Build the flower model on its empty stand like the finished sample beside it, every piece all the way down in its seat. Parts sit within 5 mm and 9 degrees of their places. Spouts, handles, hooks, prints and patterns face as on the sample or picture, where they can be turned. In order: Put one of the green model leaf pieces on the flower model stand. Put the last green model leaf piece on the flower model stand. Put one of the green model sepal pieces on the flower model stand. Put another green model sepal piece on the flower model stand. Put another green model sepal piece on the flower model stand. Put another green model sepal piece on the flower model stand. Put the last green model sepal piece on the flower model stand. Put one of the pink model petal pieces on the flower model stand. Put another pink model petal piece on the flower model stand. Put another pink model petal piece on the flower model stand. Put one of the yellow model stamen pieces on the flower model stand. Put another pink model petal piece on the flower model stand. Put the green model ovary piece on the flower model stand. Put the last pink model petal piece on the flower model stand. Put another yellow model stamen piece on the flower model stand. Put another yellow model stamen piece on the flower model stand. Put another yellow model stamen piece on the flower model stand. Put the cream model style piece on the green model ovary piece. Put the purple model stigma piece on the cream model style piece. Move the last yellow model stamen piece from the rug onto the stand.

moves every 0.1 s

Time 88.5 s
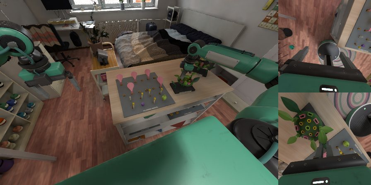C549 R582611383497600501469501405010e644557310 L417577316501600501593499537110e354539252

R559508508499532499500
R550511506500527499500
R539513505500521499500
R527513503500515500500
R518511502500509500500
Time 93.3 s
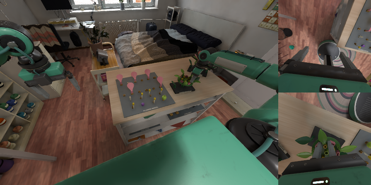C549 R605622387500600501432500427022e648558302 L417577316501600501593499537110e354539252

R499483500500497501504
R494479500500490501500
R488478501501482500500
R479483501501471500500
R471488502500461501500e487499523 Le499504499
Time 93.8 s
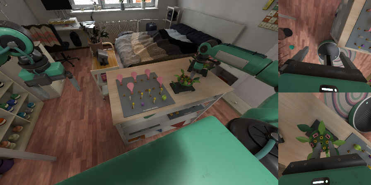C549 R597611387499600502461501408026e648557303 L417577316500600501593499537110e354539252

R466495502500454501500e484499526
R463498502500449501500e483500528
R462502501500447501500
R462503502500447501500
R462508502499448501500
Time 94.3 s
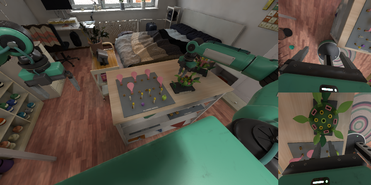C549 R577610388497600500552502414026e641557314 L417577316501600501593499537110e354539252

R462514501499447501500
R462522501499447501500e473504532
R463528501499448501500
R466530502499452500500
R470532501499456500500
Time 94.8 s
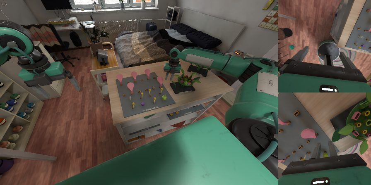C549 R557623389499600496600501491026e630560327 L417577316500600501593499537110e354539252

R476529501499464500500
R482526500500472500500
R489521500500482500500
R494515499500490500500
R498510499500495500500
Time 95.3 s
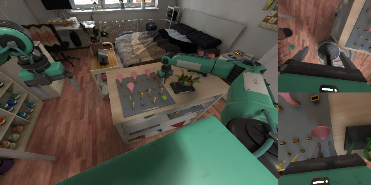C549 R549634390501600496596500529026e623565333 L418577316501600501593499537110e354539252

R500506500
R501503500
hold
hold
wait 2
R501506500e491500507
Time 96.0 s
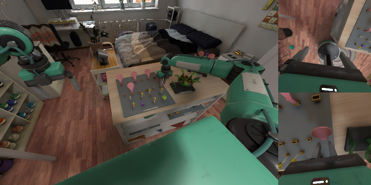C549 R549635390501600496595500530026e622566333 L417577316501600501593499537110e354539252

R501512501e488501509
R501516501500500501500
R502517500
R502513499
R501509498
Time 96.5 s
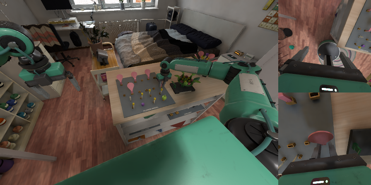C549 R549642390500600496595501530026e621567334 L417577316501600501593499537110e354539252

hold
R501502499
R502501500500500500494
hold
R501501499500500500494
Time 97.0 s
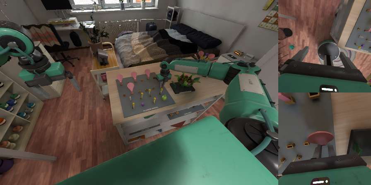C549 R549643390500600496595501530017e621568334 L417577316501600501593499537110e354539252

R501500499500500500494
R501500499500500500494
hold
hold
R502501500500500500495
hold
R501501499
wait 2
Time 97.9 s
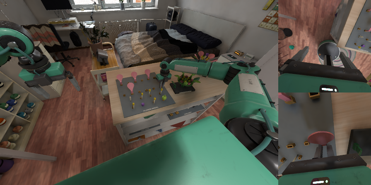C549 R549643390500600496595501530014e621568334 L417577316501600501593499537110e354539252

R501500500
R501497500
R501489500
R502482500
R504472500
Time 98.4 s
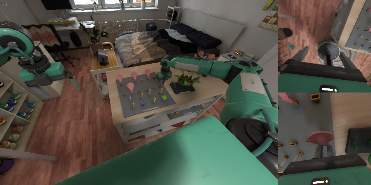C549 R549637390500600495595501530014e622567333 L417577316501600501593499537110e354539252

R508465501501498500500
R517459503501494501500
R526458505501491501500
R538458508501488500500
R546461511501484500500e511485491
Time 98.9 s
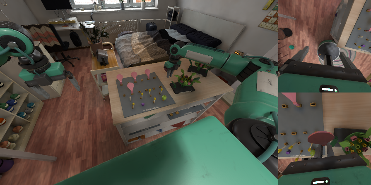C549 R562615394500600498589501545014e629560328 L417577316501600501593499537110e354539252

R550471511501482501500
R551482511501482501500
R547497510501484501500
R540510509502486501500
R531517507502489500500
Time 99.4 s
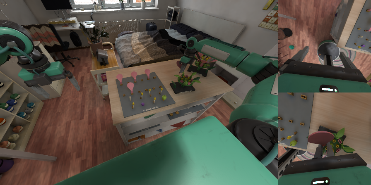C549 R585610399498600501573501569014e637557319 L417577316501600501593499537110e354539252

R523518505501492500500
R514516502500495500500
R507513501
R503510500
R502507499
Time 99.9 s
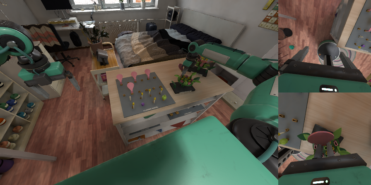C549 R590617401499600501568500573014e638559317 L417577316501600501593499537110e354539252

hold
R501502499
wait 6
R502502499
R502503499
R502504499
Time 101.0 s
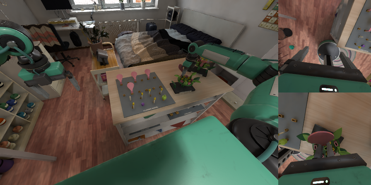C549 R590618401498600501568500573014e638559317 L417577316501600501593499537110e354539252

R501505499
R501507499
R501508499500499500500
R502506499
hold
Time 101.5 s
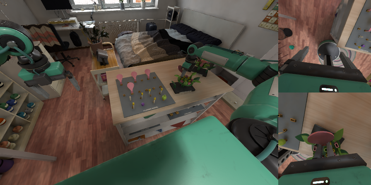C549 R590620401499600501568500574014e638559317 L417577316501600501593499537110e354539252

hold
R502506499500500500490
R502511499
R502515499
R502514499
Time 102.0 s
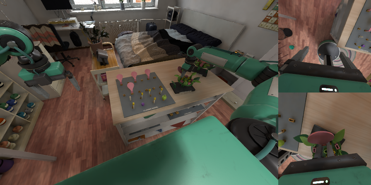C549 R590623401498600501568500573014e638560317 L417577316501600501593499537110e354539252

R502511499
hold
hold
R502507499
R502503499499500500512
R502502499
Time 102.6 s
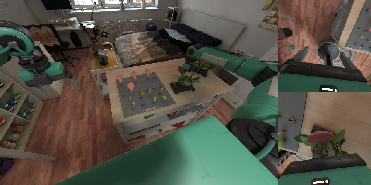C549 R590623401498600501568501573025e638560317 L417577316501600501593499537110e354539252

hold
hold
hold
hold
hold
hold
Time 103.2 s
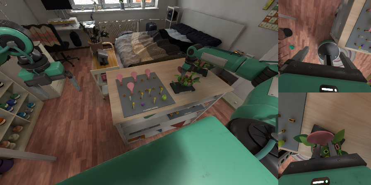C549 R590623401498600501568501573026e638560317 L417577316501600501593499537110e354539252

R501497499
R501492499e494495508
R500480500
R497469501500501500500
R487463503500504500500
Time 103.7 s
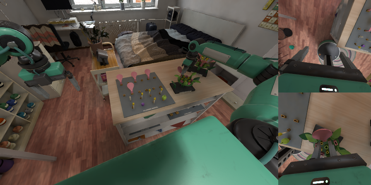C549 R589613401498600501569501573026e638558317 L417577316500600501593499537110e354539252

R475464506500506499500
R460477510499509499500
R448492513499512499500
R440510515499514499500e454500543
R437524516499514499500e448505542
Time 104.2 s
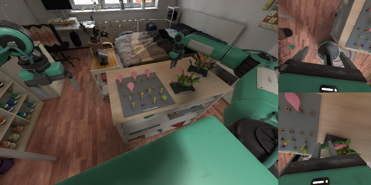C549 R563607407500600499582500557026e625556331 L417577316500600501593499537110e354539252

R436533516499514499500e443509541
R436539515499515500500
R441538514500514500500
R447537512500512500500
R459533509500509500500
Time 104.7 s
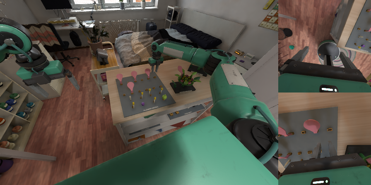C549 R531624415501600496594500535026e599562347 L418575316501600501593499537110e354538252

R470528507500507500500
R483521504500505501500
R492516501
R499510500
R500506499
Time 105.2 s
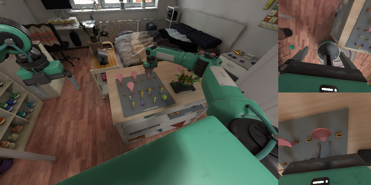C549 R523633417500600496595501530026e590567350 L418575316500600501593499537110e354538252

R501503499500500500500
hold
hold
R501506499
R501511498
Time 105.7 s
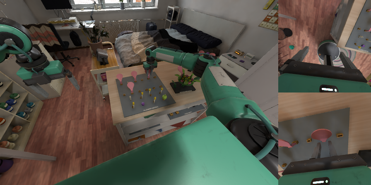C549 R523635417500600496595501530026e589568350 L418575316501600501593499537110e354538252

R501516497
R501516498
R501513498
R501509498
hold
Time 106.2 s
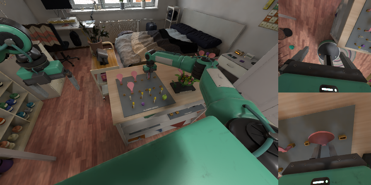C549 R523641416500600496595501530026e588571350 L418576316501600501593499537110e354538252

hold
R502500499500500500494
hold
R502501499500500500494
R501501499500500500494
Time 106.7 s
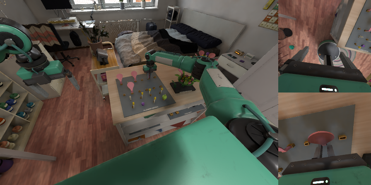C549 R523641416500600495595501530015e588571350 L418576316501600501593499537110e354538252

R501501499500500500494
hold
hold
R501501499500500500495
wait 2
R501499499
R501496499
R502488500
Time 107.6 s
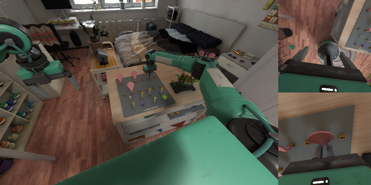C549 R523640416501600495595501530014e588571350 L418576316501600501593499537110e354538252

R503480499
R510471498501502501500
R519464496501505501500e508483500
R533457494500509501500e518479496
R546455491500512500500
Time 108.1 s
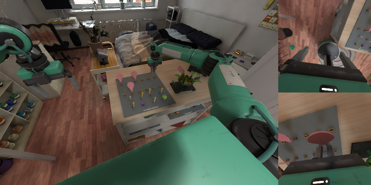C549 R533621415500600497598501521014e598563348 L418576316501600501593499537110e354538252

R557455489500515500500
R563456488501517501500
R566459488501518501500
R567464487500518500500e532486478 Le499504499
R566476487500518500500e529490477
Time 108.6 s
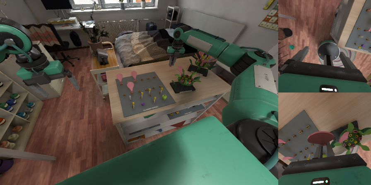C549 R566599409498600499599502489014e622555334 L417575316501600501593499537110e354538252

R566488488501518500500e526495478
R562503489501517499500
R557514490501515499500
R547523491500512500500
R536526493500509500500
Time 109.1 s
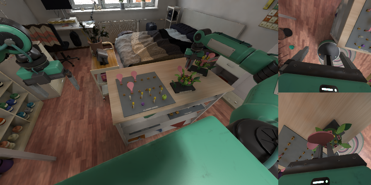C549 R595604404498600500593502462014e637556319 L417575316501600501593499537110e354538252

R524527495501507499500
R515526496
R508521498500501500500
R503516499
R501511499
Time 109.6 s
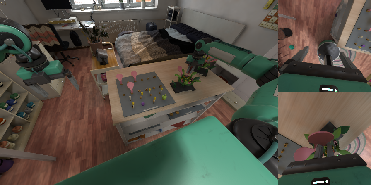C549 R600615403499600501591502458014e640558315 L417576316501600501593499537110e354538252

R501507499
hold
R501502500
hold
hold
R502501499
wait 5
R501502499
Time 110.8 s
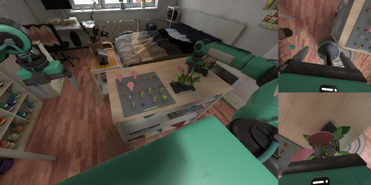C549 R601616403499600501591502458014e640558315 L417575316501600501593499537110e354538252

R501503499
R501504500500501501500
R501505500
R501507499
R501508499
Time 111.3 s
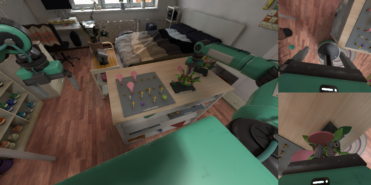C549 R600618403498600501590502457014e640559315 L417575316501600501593499537110e354538252

R502506499
hold
hold
hold
R501506499500500500490
R501511499
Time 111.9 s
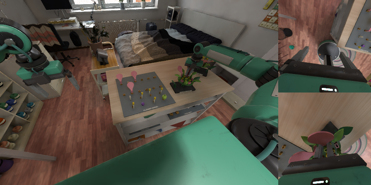C549 R600620403498600501590502457014e640559315 L417575316501600501593499537110e354538252

R501513499
R501512499
R502511499
hold
hold
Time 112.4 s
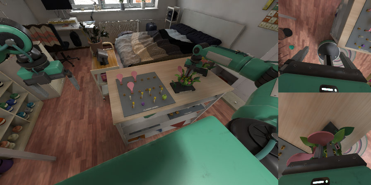C549 R601621404498600502590502457014e640560316 L417576317501600501593499537110e354538253

R502507499
R502503499499500500512
R501502499
R501501499
hold
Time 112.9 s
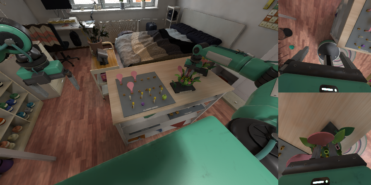C549 R600622403499600501590502457026e640560315 L417575316501600501593499537110e354538252

hold
hold
hold
hold
R501498499
R501493499
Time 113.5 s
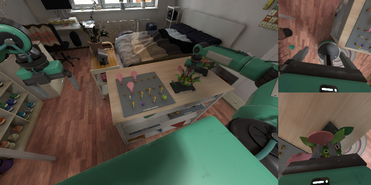C549 R600621403498600501590502457026e640559315 L417575316501600501593499537110e354538252

R500483500
R498472500500499500500e494492509
R490465500500498500500
R480464500500496501500
R466471501499493501500
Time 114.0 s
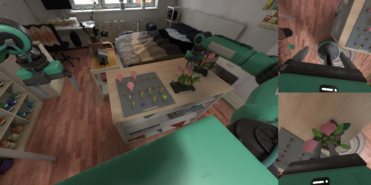C549 R594604403498600501592502461026e639556317 L417576316500600501593499537110e354538252

R454479502499491500500
R444490502499489500500
R439497502500487500500e465497536
R437501502499487501500e461497536 Le499502499
R437503502499487501500e457499537
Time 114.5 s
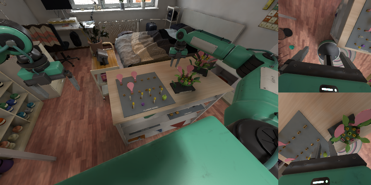C549 R562600404498600498598502482026e627555330 L417576316500600501593499537110e354538252

R437510503499487500500e452502535
R437517503500487500500
R437525502500488500500
R437531501499488501500
R437536502499487501500e440512528
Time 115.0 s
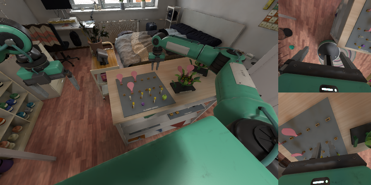C549 R528612406499600496600501506026e605559345 L418576316500600501593499537110e354538252

R438537502500487500500
R441535502500488500500
R446533501500489500500
R455528501500491500500
R464523501500493500500
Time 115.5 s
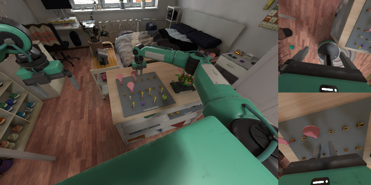C549 R498628407501600495597501525026e578566353 L418575316501600501593499537110e355538252

R476518500500495501500
R486513499500496501500
R494508500
hold
R501503499
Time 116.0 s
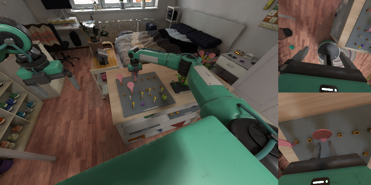C549 R492633407500600495595501530026e570569354 L418575316500600501593499537110e355538252

hold
R502501499
hold
R502500499
hold
R502501499
R502505498
R502510497e485502501
